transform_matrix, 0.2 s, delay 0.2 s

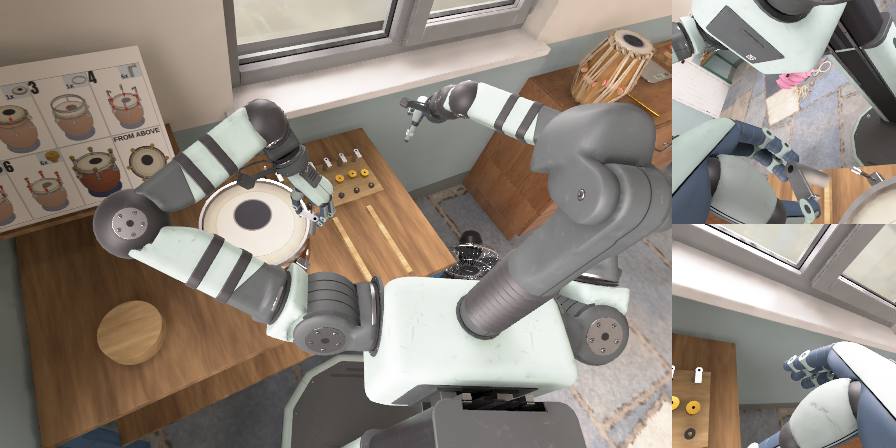R 626 -5 320, 5 23 -97, 98 -22 0, 81, tips 13 -10 103, 17 89 104, 3 90 105, -11 90 102. L 295 241 364, 0 0 -100, 39 92 0, 29, tips 13 -16 105, 20 -60 106, 5 -55 105, -8 -36 47. Base. Camera -144 272 1012, 54 -11 -83, 1 -99 13
right matrix: 0.214 0.976 0.048 0.626 0.947 -0.219 0.234 -0.005 0.239 -0.005 -0.971 0.320; gripper: 0.081; thumb: 0.013 -0.010 0.103; index: 0.017 0.089 0.104; middle: 0.003 0.090 0.105; ring: -0.011 0.090 0.102
left matrix: -0.921 0.389 -0.003 0.295 0.389 0.921 0.000 0.241 0.003 -0.001 -1.000 0.364; gripper: 0.029; thumb: 0.013 -0.016 0.105; index: 0.020 -0.060 0.106; middle: 0.005 -0.055 0.105; ring: -0.008 -0.036 0.047
base: 0.000 0.000 0.000

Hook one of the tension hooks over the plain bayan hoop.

right matrix: 0.214 0.976 0.049 0.626 0.947 -0.219 0.234 -0.005 0.239 -0.004 -0.971 0.320
left matrix: -0.868 0.497 -0.015 0.269 0.497 0.868 0.003 0.239 0.014 -0.005 -1.000 0.351; gripper: 0.014; thumb: 0.014 -0.028 0.103; index: 0.019 -0.051 0.104; middle: 0.005 -0.054 0.105
